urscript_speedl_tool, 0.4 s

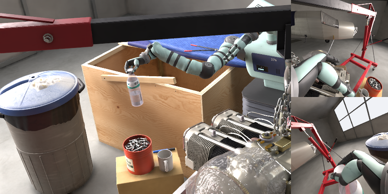R -181 760 1662, -27 33 -91, -96 0 29, 8, tips 14 22 103, 15 46 103, 5 39 51. L 285 651 1491, -66 71 26, 37 0 93, 81, tips 13 10 103, 18 -89 104, 3 -89 105. Camera 1873, -6 48 87, 99 13 0

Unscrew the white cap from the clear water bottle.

speedl(in_tool([0.000, 0.000, 0.000, 0.00, 0.00, 0.00]), a=5) # right
rq_move(254) # right
set_thumb([0.000, 0.000, 0.000]) # right
set_index([0.000, 0.000, 0.000]) # right
set_middle([0.000, 0.000, 0.000]) # right
speedl(in_tool([0.000, 0.000, 0.000, 0.00, 0.00, 0.00]), a=5) # left
rq_move(0) # left
set_thumb([0.000, 0.000, 0.000]) # left
set_index([0.000, 0.000, 0.000]) # left
set_middle([0.000, 0.000, 0.000]) # left
